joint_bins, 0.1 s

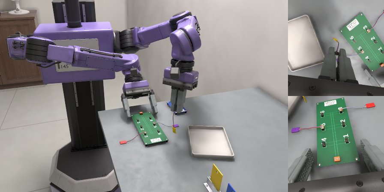R joints 104 -22 76 80 25 98 73, 467 231 21, 77 8 -63, 11 -99 0, 94. L joints 127 47 58 77 85 100 -51, 597 317 113, 13 -9 -99, -69 -73 -3, 9. Torso joints 562. Camera 1236 74 519, -86 18 -48, 20 98 1

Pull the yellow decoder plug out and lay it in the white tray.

128 128 128 128 128 128 128 255 124 125 128 115 129 126 131 0 128
